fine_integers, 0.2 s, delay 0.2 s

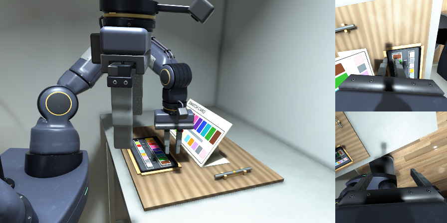R 340 -200 288, 0 0 -100, 0 -100 0, 110. L 416 149 69, 0 1 -100, -99 -11 0, 21. Base. Camera 385 -518 406, 2 95 -31, 100 -1 4
34024,-20047,28769,31409,4,-26,11000,41570,14874,6861,-23396,20889,102,2099,0,0,0

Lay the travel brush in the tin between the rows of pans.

34016,-20060,28744,31404,0,-24,11000,47443,11687,6812,-15144,27177,272,2099,-10,0,-2
